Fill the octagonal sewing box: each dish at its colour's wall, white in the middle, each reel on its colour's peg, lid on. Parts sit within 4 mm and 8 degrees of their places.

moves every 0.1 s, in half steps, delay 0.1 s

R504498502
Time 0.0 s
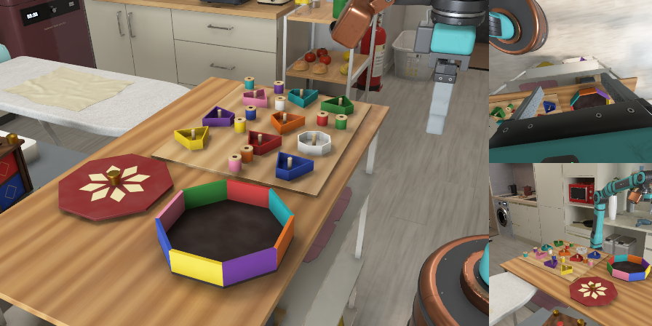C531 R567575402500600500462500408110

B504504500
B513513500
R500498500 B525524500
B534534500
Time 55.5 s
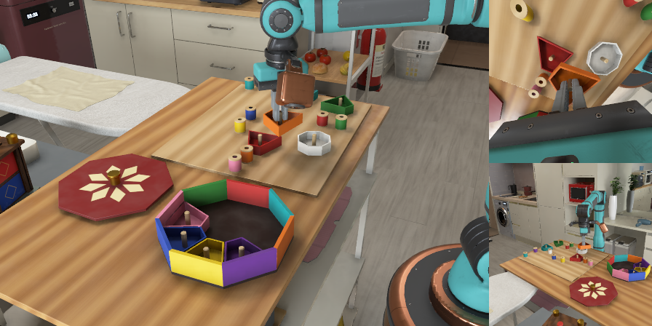C531 R517620488501600501597499526008

R476498316498476502500
R474500316498476500500
R474500316498476500500
R474498316498476500500
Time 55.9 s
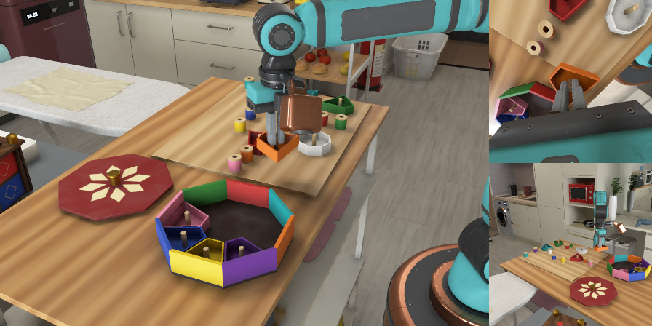C531 R513620459500600501593500538008

R476498316498476500500
R476498318498476500500
R478502326498478500500
R479506338498482500500
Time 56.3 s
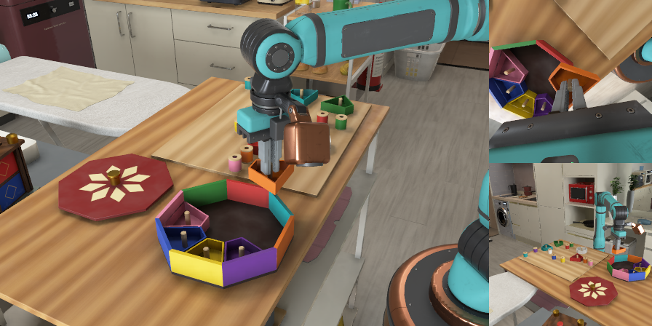C531 R509620432500600501587499549008

R483514371498486500500
R488520405
R494518445
R498510474
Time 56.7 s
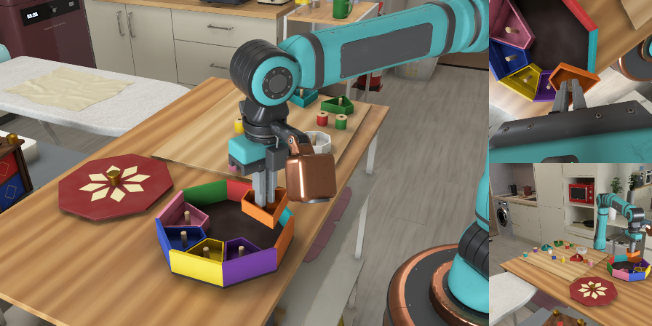C531 R506624414501600500584499554008

R501502490
hold
hold
hold
R502510500
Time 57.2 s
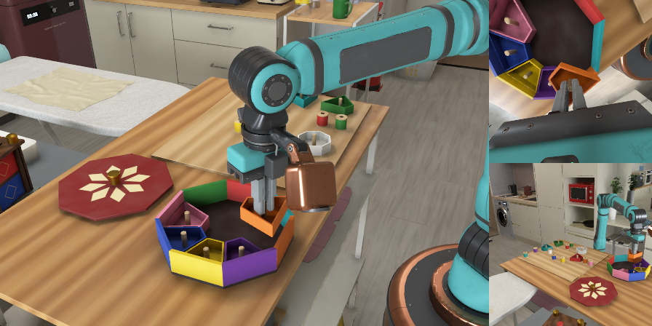C531 R506624413500600500584500554008

R502522500
R504534500
R506540500
R508540501
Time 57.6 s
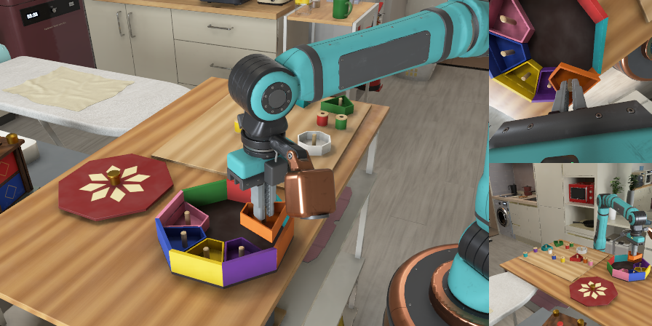C531 R506629413501600500584499554008

R508534499
R506528500
R504520500
R504512500
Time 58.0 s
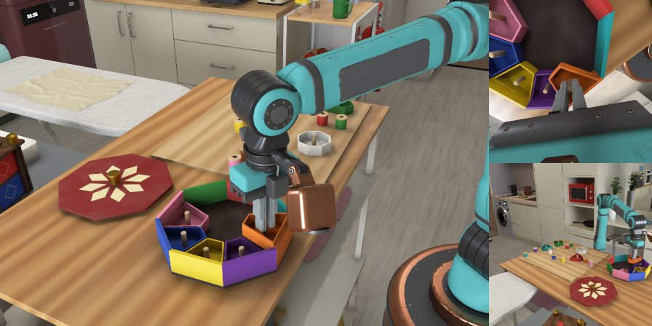C531 R506634413500600500584500554008

hold
hold
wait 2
R504508502
R504518502
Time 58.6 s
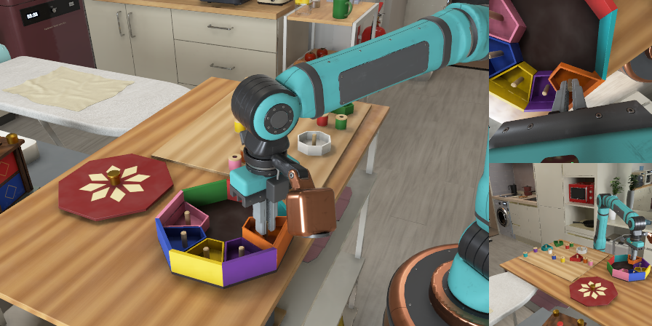C531 R506635412500600500584500554008

R504526502
R504526500500502500500
R504520500
R504514500500502500511
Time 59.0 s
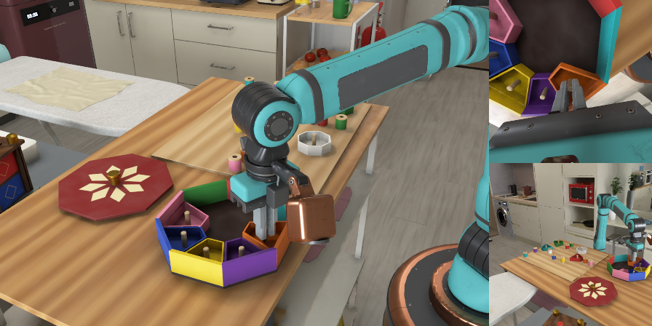C531 R507639413500600500584500554008

hold
hold
hold
hold
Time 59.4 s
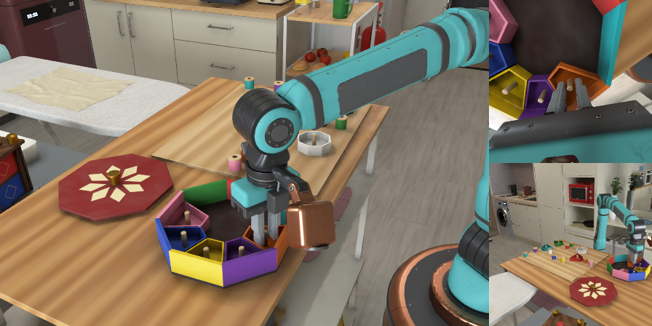C531 R507640413500600500584500554019

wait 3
R502496502
hold
hold
R502486502
R504474502
R504456502
R504444504
